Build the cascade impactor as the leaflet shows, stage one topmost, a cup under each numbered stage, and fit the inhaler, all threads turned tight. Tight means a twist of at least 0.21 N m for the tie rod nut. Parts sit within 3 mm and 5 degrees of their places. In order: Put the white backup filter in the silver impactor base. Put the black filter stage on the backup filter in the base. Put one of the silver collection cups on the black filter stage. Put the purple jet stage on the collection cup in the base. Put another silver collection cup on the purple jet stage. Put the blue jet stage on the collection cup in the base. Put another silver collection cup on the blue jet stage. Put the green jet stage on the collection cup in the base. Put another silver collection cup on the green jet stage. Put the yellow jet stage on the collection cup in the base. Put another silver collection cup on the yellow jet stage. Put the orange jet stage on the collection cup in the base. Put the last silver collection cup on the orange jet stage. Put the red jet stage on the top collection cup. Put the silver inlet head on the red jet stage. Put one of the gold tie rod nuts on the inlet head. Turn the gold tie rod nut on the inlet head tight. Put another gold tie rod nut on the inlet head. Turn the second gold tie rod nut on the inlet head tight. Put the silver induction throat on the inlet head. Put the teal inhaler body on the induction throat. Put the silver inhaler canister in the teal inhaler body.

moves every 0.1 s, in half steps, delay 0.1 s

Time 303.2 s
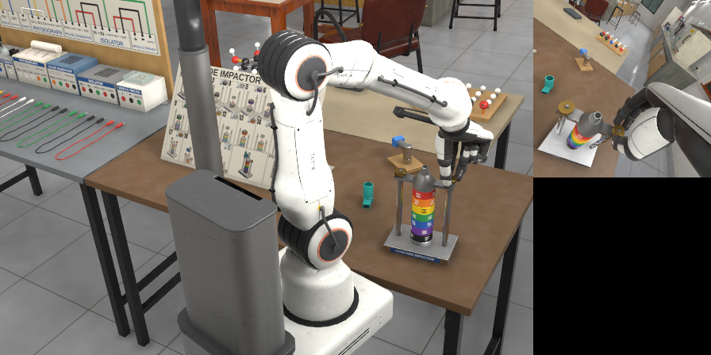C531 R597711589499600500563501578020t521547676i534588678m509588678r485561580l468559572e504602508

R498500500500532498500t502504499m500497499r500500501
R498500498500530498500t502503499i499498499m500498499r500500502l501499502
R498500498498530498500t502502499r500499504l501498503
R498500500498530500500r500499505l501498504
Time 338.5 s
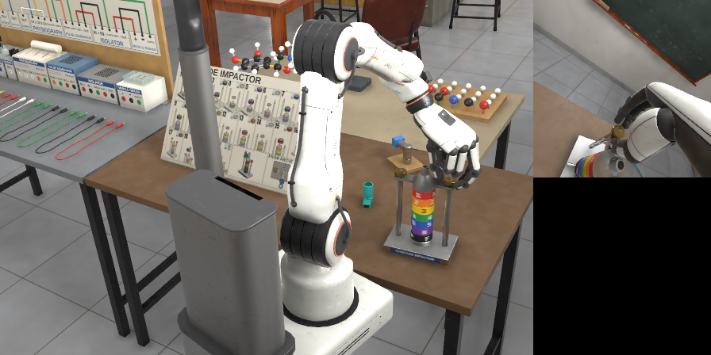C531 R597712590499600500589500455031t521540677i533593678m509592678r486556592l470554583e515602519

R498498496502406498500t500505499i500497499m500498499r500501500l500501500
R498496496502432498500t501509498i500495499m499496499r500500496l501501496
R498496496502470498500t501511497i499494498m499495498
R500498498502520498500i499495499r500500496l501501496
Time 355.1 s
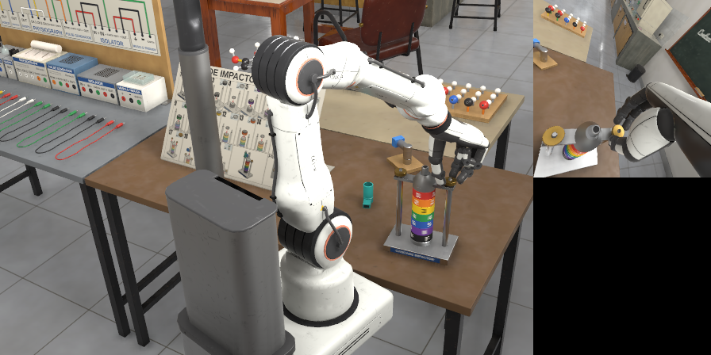C531 R597712589500600501586500551028t526542676i535592677m508591676r486561579l469559572e503602505

R500500498498494500500t497498501i499501501m500501501r500499502l500499502
R498502498498480500500m500501501r500497508l501497507
R500500498500472500500t496499500r501498505l500498505
R502500498502470500500r500496506l501498507
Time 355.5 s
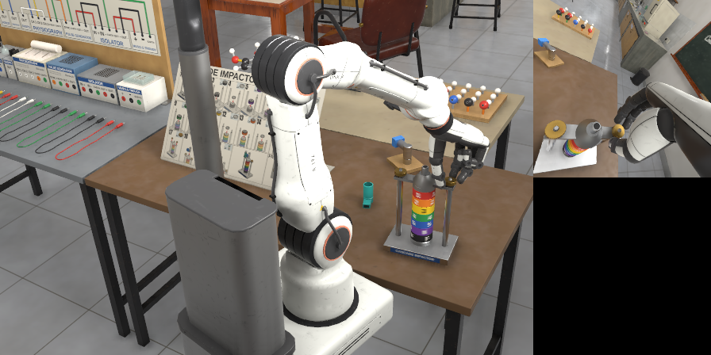C531 R597712589500600499579500561030t523540677i534592678m508592677r486558586l469557578e503602506

R502498498502470500500m501501501r500499507l501499506
R500498498500470500500
R500498498500468500500r500501505
R500500500502464502500l501500501
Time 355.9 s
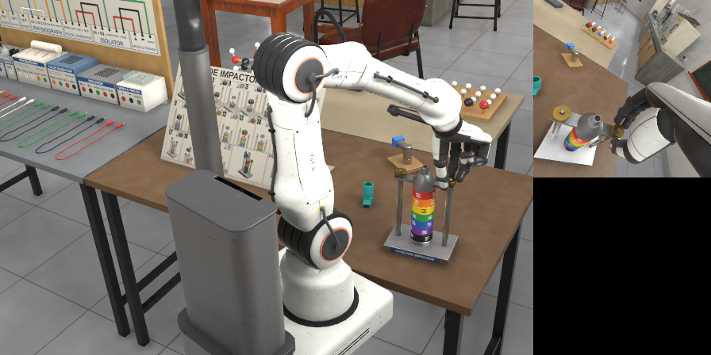C531 R597712589501600499563500578031t522540677i534592678m509593678r486557593l470556584e504602508

R502500500502460502500
R502498500502458502500t499503500i500498500m500497500
R502498498502458500500t500505499i499496499m500497499r500500499
R500500498502460500500t500502500i500498499r500500501
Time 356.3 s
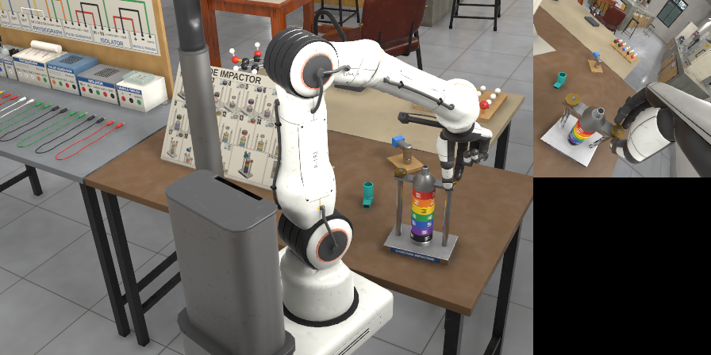C531 R598712589501600500532500595025t522543676i533590678m509590678r486557593l470556584e509601512

R500502498500460502500i500499500
R500502500500464502500r500500501
R500502498500480502500
Rm500500501
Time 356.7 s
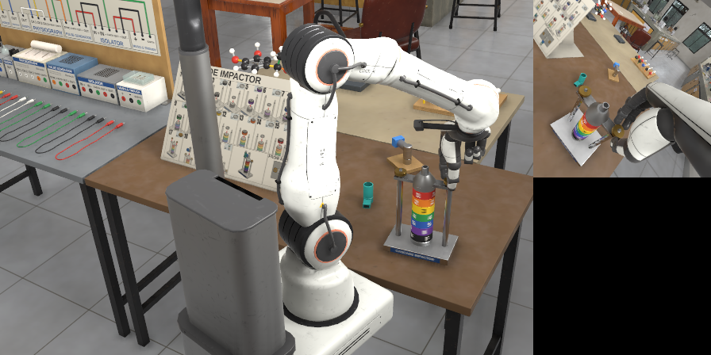C531 R598712589501600500512500599026t522543676i534590678m509590677r486557594l470556584e516601515

hold
Rt500503500i500495499m500501500
Rt500505500i500494500
Ri500499500
Rt499500500i500498499
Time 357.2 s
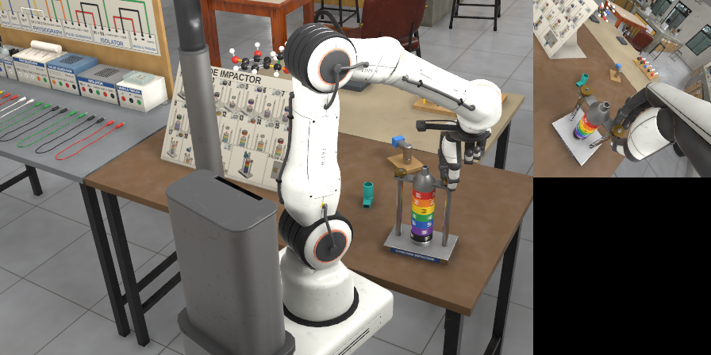C531 R598712589500600500512500599024t522545677i534589679m509591678r486557594l470556584e516601515

Rt501514496i498491497m499493498r500500497l500500498
Rt503527491i497484495m499487495r500500496l500500496
Rt504535486i497479493m499483493r500500496l501500496
Rr500500496l501501496
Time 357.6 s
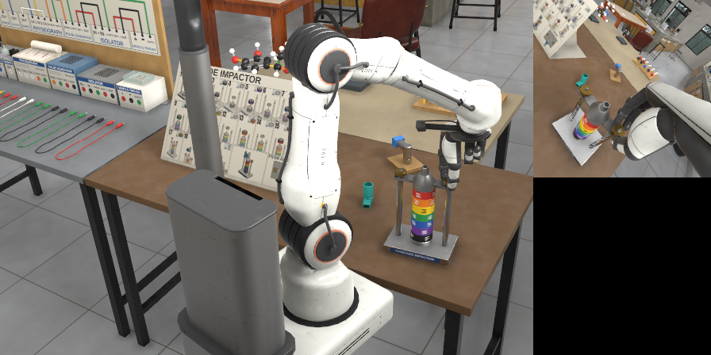C531 R598713589500600500512500599019t522548676i534589679m509587676r486557591l470556581e516601515

Rt503534486i497478492r500500496l501501496
R498498500500498500500m500488495r500500496
Rr500501496l500501497
Rt501532487r500501496l500501497
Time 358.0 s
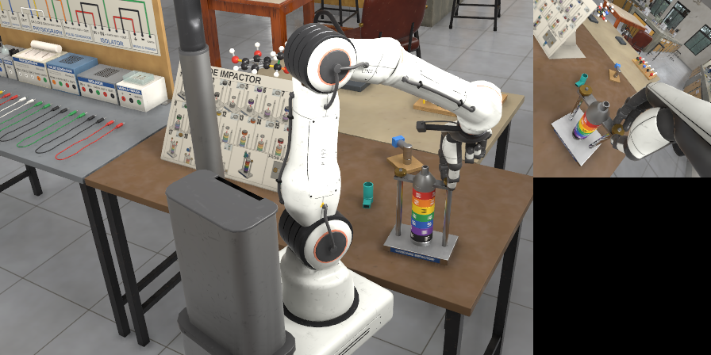C531 R598713589500600500513500599018t523548676i535589679m509586676r486557585l470557576e516601515

R498498500500504502500t501531488i496479493m499490496r499501496l500501497
R496498502500528502500t500530489r499501496l500501497
R496498502498552500500t500529489i496480493
R498498500498554498500t502528490i497482494m500491497r500502498l500501498
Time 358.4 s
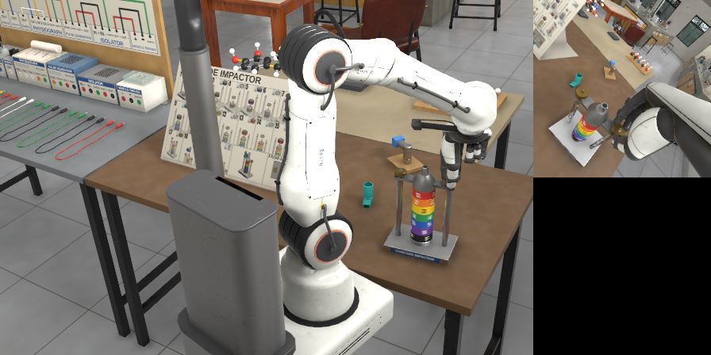C531 R597713589499600500533500594017t518548676i534587678m508586676r486558581l469558573e511601513

R500498500498546498500t506526490i497484494l500501499
R502498498498542498500t509525491i497486495r500502499
R502498498500538498500t510524492r499502499
R502498498500534498500t512523493
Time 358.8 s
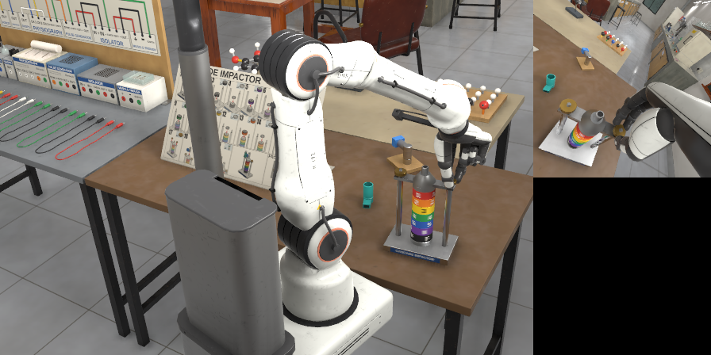C531 R597713589499600500561500579016t513549675i535585678m508588677r486560580l469559572e505602509

R504498498500532498500t513522493i496488496
R504498496498530498500t515522493
R500498498498524500500m500490496
Rt513522493m500494497
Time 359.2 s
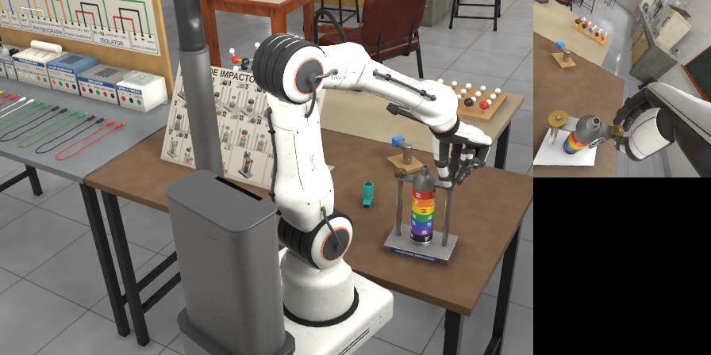C531 R598712589500600500577500564016t515549675i535587678m508584676r485561580l469559572e503602507

Rt514521493m500496498
Rt514520494
Rt515520494
R498498500500508500500
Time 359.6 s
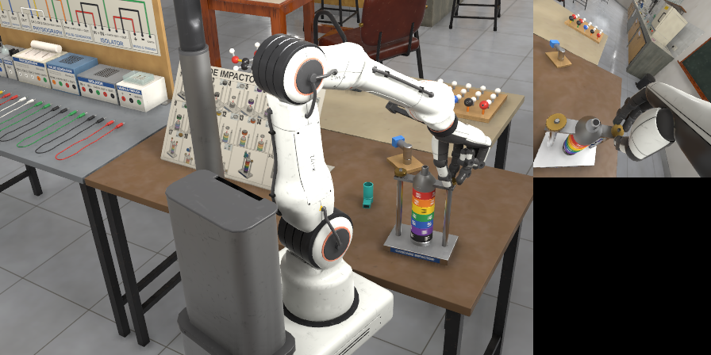C531 R598712589500600500577500563016t515548676i535587678m508585676r485561580l469559572e503602506

R498500502500520500500
R496500502500528500500
R498498502500522500500t517520494m500497499
hold
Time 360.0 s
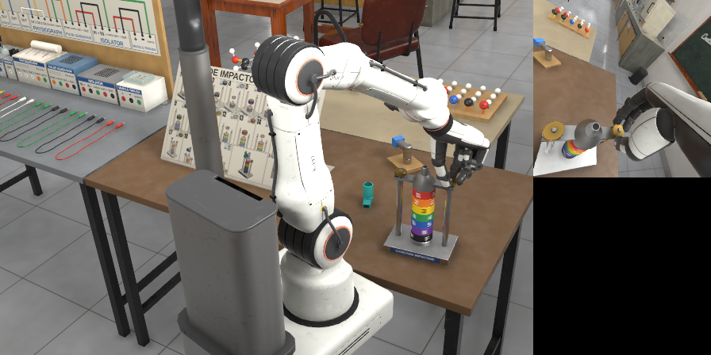C531 R598712589500600501586499552016t514548675i535587678m508584676r485561580l469559572e503602505

hold
R498496502t515519495
R498494502t508508498i498494498m500499499
Rt500499500i500501500m500500499
R500488502m500501500
R502466502t501499500i500502500m500501500
